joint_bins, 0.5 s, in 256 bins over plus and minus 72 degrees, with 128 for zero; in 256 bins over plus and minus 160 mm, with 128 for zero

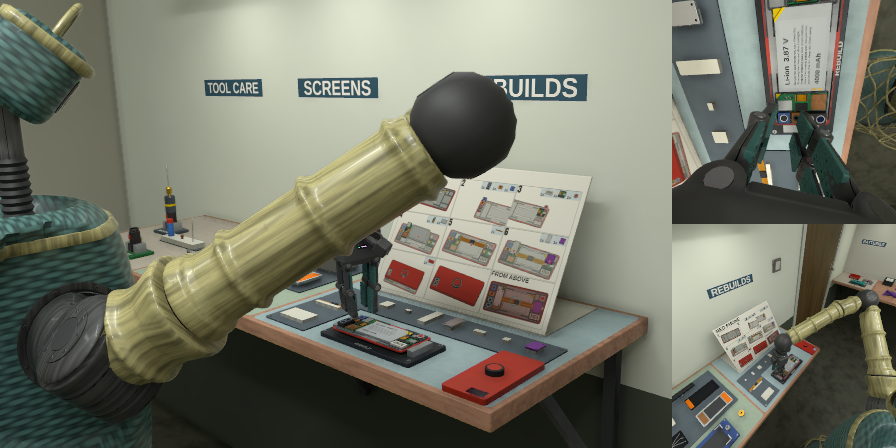R joints 135 41 56 124 -66 -67 -4, 591 -102 54, 8 6 -99, -96 27 -6, 28. Torso joints 443. Camera -222 -1063 494, 61 76 -23, 77 -63 -4

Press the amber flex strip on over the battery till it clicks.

133 113 123 127 118 147 198 63 128
